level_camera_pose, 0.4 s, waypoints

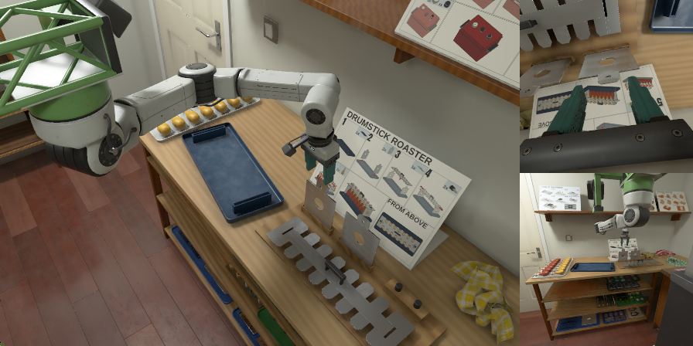R 162 771 825, 11 99 8, -59 0 80, 58. Base. Camera 1905, 0 68 73, 100 0 0
R540693456511599508441500580058 B500500500

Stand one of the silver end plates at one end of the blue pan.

R541704458511599508440500580058
